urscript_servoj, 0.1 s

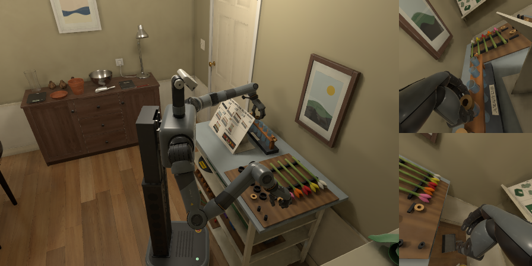R joints 11 35 0 125 30 -95 22, 534 -309 212, -2 0 -100, 100 1 -2, 25, tips 17 26 123, 25 67 125, 6 68 125, -13 40 67. L joints 38 66 -12 49 95 -81 -61, 579 579 163, -3 -4 -100, -77 64 -1, 30, tips 16 -24 123, 26 -70 125, 6 -70 125, -14 -43 56. Torso joints 733. Base. Camera 181 -1159 1186, -2 83 -56, 100 3 0
servoj([0.1972, 0.6077, -0.0030, 2.1889, 0.5187, -1.6617, 0.3846]) # right
rq_move(188) # right
set_thumb([0.017, 0.026, 0.123]) # right
set_index([0.025, 0.067, 0.125]) # right
set_middle([0.006, 0.068, 0.125]) # right
set_ring([-0.013, 0.040, 0.067]) # right
servoj([0.6549, 1.1506, -0.2129, 0.8485, 1.6627, -1.4165, -1.0708]) # left
rq_move(177) # left
set_thumb([0.016, -0.024, 0.123]) # left
set_index([0.026, -0.070, 0.125]) # left
set_middle([0.006, -0.070, 0.125]) # left
set_ring([-0.014, -0.043, 0.056]) # left
set_torso([0.733])
set_base([0.000, 0.000, 0.0000])

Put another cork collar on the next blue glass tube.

servoj([0.1962, 0.6079, -0.0010, 2.1898, 0.5199, -1.6616, 0.3836]) # right
set_ring([-0.013, 0.040, 0.066]) # right
servoj([0.6688, 1.1458, -0.2166, 0.8326, 1.6586, -1.4175, -1.0775]) # left
rq_move(216) # left
set_thumb([0.018, -0.038, 0.120]) # left
set_index([0.025, -0.063, 0.123]) # left
set_middle([0.006, -0.062, 0.122]) # left
set_ring([-0.013, -0.043, 0.056]) # left
set_base([0.000, 0.000, -0.0001])
